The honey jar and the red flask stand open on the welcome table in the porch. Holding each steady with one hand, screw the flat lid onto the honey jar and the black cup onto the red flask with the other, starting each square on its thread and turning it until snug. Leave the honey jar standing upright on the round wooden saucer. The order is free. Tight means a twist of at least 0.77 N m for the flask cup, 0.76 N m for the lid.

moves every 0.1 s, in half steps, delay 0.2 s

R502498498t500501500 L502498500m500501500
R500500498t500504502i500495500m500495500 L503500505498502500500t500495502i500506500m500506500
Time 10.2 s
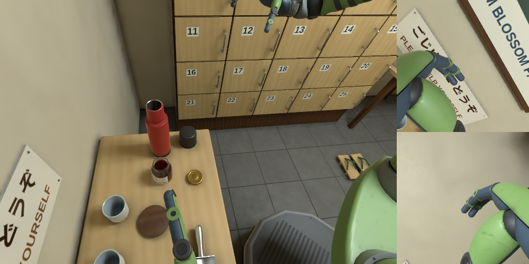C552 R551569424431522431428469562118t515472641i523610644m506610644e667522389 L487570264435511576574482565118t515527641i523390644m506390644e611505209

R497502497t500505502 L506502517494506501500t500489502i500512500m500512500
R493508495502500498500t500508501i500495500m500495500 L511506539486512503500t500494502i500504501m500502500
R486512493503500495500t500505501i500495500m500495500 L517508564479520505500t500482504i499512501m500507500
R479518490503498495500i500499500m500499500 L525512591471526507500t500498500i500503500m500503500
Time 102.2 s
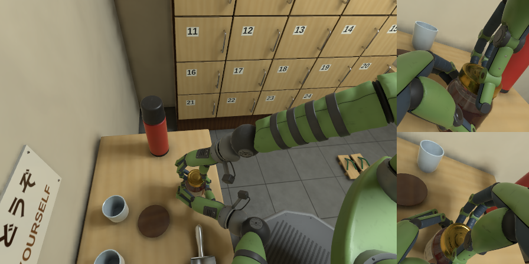C552 R513654325500600499404500527058t514504646i525577644m505578644e612539308 L513670327478553582598515516068t513501648i523419645m506417645e524615200

R502498502
hold
hold
Rt504536501i496474492m501485496
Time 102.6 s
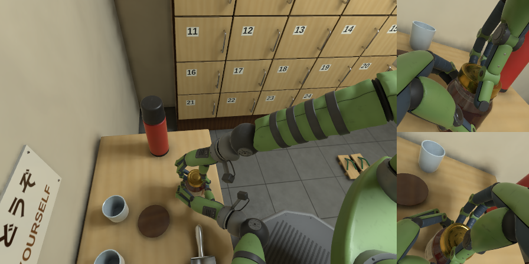C552 R513653325501600499403501525057t517505646i525578644m505578644e612539309 L513670327480553583598515514068t514501648i523419645m506417645e524614199

Rt502527502i496480495m501489497
Rt500509501i499493499m500496499
Rt500499500i500501500m500501500
Rt501499500i500501500m500501500 L504496499
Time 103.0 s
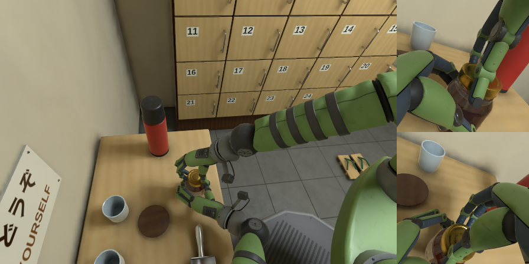C552 R512653325501600499403501526056t521506647i524578644m505578644e612539309 L513670327479553582598515515068t514501648i523419645m506417645e524615199

Rt501499500i500502500m500501500
Rt501499500i500502500m500502500
Rt499496499i499505499m500505499
Rt496489497i498510499m501510499
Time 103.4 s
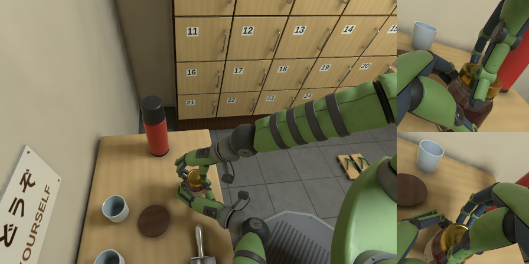C552 R513654325500600499404501527063t522503646i525581645m505580644e612539308 L513670327479553582598515516068t517501648i522419645m506418645e524615199

Rt494488497m501507500
Rt495494498i499504500 Lt500473502i499525494
hold
R502490500i500499500
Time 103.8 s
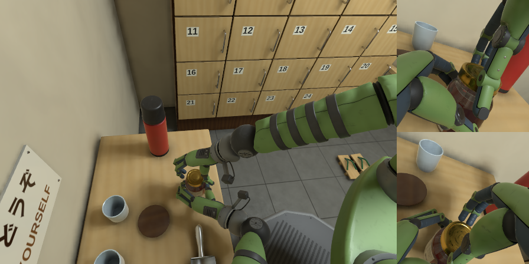C552 R513654325500600499404500527083t517492643i523591644m505589644e612539308 L513670327479553582598515516068t518501648i522419645m505418645e524615200

R502482500
R502464500m501500500 Lt500472502
R503452503
R504440516 L502494500
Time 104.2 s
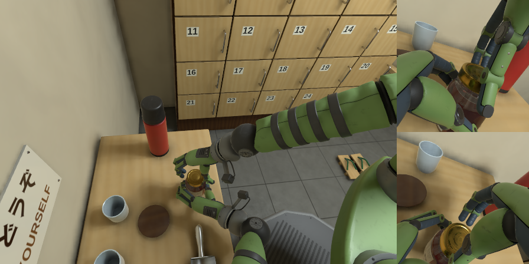C552 R512652325500600499404500527082t515493644i523590644m506589644e612539307 L513670327479553582598515516070t516503647i522419645m505418645e524615200

R503440532 L502488500
R503448557 L499478496
R503462575 L494470491500498500500
R502476580 L476466477500494500500
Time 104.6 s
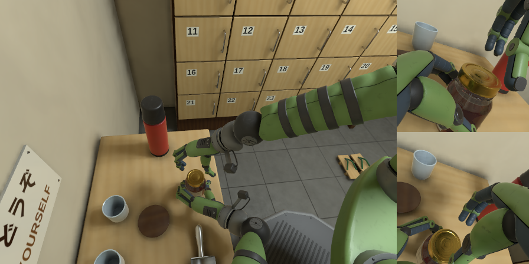C552 R513643328500600499404500527081t515493644i523590644m506589644e616535309 L513669327479553582598514516072t514506646i522419645m505418645e524615200

R502486569 L458466460500488500500
R502492545 L435470441500484502500e520460452
L419476424498480502500e527462440
Re497502505 L407480415498478502500e531466439
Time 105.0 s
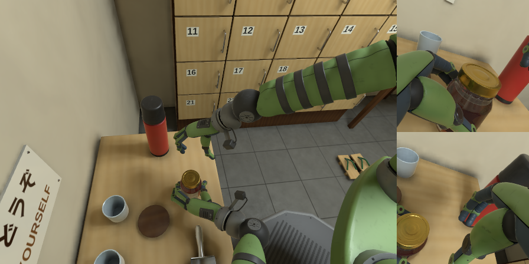C552 R512639341500600499404500527081t515493644i523590644m506589644e616532318 L507665322475553581597514520072t514506646i522419645m505418645e524609197

L404484411500476500500
L412490420500478500500
R502498502 L425498431500480500500
L447508449500486500500
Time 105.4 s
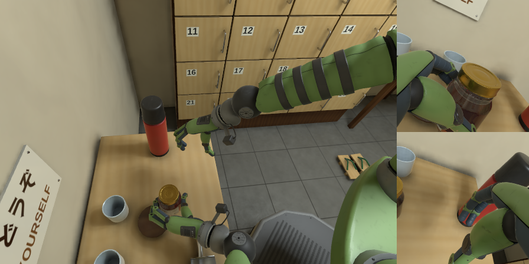C552 R512639342500600499404500527081t515493644i523590644m506589644e616531321 L493662310466553578594515531073t514506646i522419645m505418645e529603186

L466518467500490500500e509514488
L484522483e505524495
L494522493
L502518500
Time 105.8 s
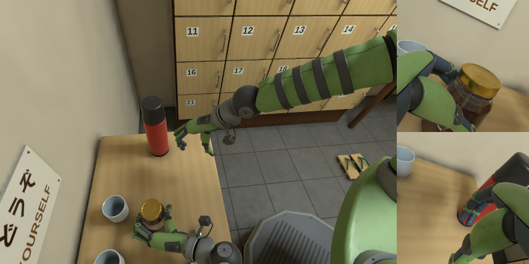C552 R512639343500600499404500527081t515493644i523590644m506589644e616531321 L480664299459553574590514540072t514506646i522419645m505418645e532601182

L504510499
L504504501t502468504i499524494m500513496
hold
hold
